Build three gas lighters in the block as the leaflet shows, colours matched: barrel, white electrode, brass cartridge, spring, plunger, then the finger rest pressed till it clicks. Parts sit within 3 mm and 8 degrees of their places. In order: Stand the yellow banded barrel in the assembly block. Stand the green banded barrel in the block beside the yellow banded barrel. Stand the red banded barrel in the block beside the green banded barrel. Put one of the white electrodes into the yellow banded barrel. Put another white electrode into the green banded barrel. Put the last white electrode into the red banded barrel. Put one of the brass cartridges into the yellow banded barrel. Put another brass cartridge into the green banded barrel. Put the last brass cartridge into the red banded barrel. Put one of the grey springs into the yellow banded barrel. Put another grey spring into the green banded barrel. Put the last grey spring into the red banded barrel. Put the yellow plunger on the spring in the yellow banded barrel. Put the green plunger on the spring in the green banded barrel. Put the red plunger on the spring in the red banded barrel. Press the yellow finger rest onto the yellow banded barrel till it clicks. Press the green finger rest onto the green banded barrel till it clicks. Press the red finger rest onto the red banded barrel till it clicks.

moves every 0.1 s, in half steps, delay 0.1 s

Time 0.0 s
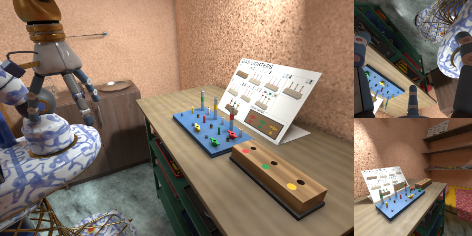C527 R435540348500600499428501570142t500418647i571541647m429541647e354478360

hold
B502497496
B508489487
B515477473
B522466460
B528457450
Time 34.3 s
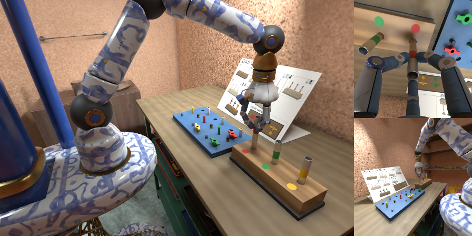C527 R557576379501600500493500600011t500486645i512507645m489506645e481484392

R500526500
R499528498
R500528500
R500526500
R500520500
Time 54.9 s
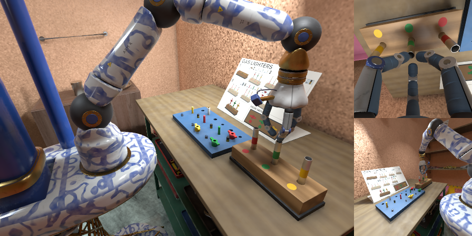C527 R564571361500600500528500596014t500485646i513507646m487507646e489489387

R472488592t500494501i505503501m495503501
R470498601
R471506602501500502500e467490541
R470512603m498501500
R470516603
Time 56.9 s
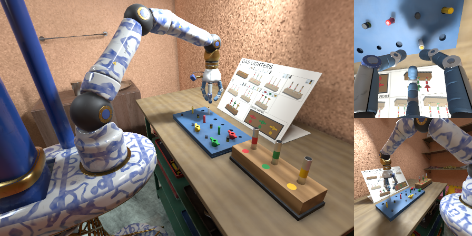C527 R534585463500600500528500596027t500478647i519510647m481511647e466496426

R498520511
R499506503
hold
hold
R499514498t500503500i498499500m503499500
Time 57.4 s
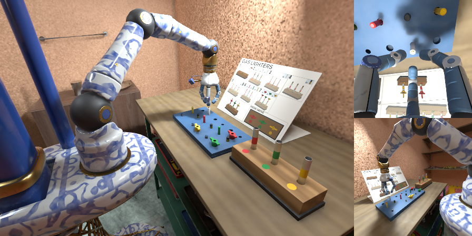C527 R533589467500600500528500596027t500478647i519510647m481511647e467499428

R499528498t500504499i495497498m504498499
R500536500t500503500i497499500m502499500
R500534500t500502499i497498499m502499499
R502530499t500505498i493496497m506496497
R501526497t500502500i498499500m502499500
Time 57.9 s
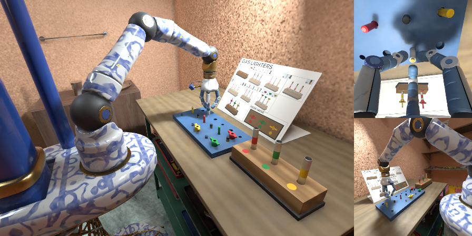C527 R533597467500600500528500596020t500482646i515508646m484509646e468501429

R500516500t500503501i497499501m502499501
R500508500t500502501i499499502m501500502
Rt500504501i497498501m503498501
Rt500504500m504498500
Rt500502499i496498498m503498498
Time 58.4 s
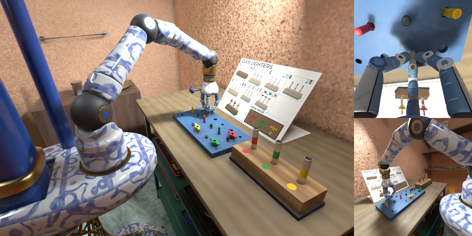C527 R533600466500600500528500596011t500487647i511506647m488507647e469503430

Rt500505497i492496495m506496496
R500496500t500508496i488493493m510494494
R500490500t500508496i490494494
R500478500
R500468500
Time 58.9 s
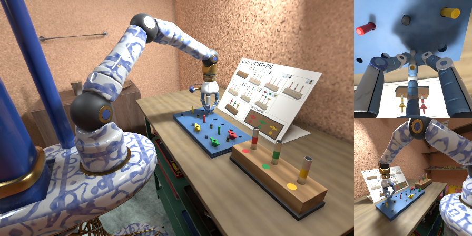C527 R533598466500600500528500596007t500488646i509505646m489506646e469502430

R500464500i490494494
R499466498t500508496m510494494
R500476500
Ri489494494m511494494
hold
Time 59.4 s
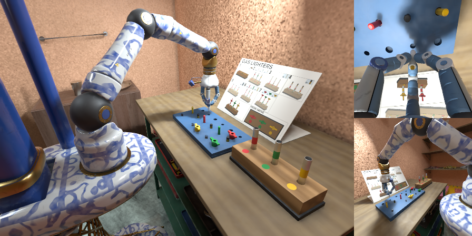C527 R533591466500600501528499596007t500488646i509505646m489506646e467499428

hold
R504494481e496494498
R510484460
R516474440
R521468422
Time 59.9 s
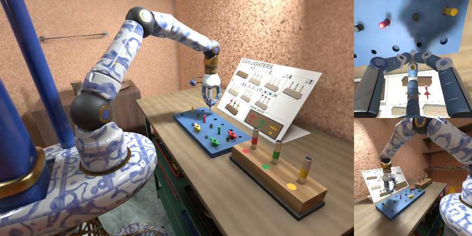C527 R535589461500600501528499596007t500488646i509505646m489506646e467497427

R524464408
R525462403
R526460404
R526460402497500499500e504474462
R525462403e503478465
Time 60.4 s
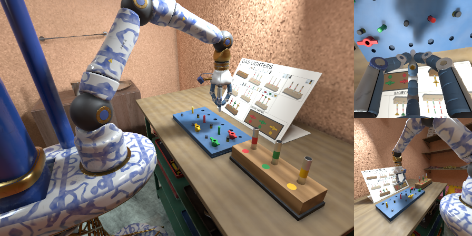C527 R541579436500600501528499596007t500488646i509505646m489506646e468488415

R525462403e506480462
R526460402e508484461
R526460402
R526462404
R526462402
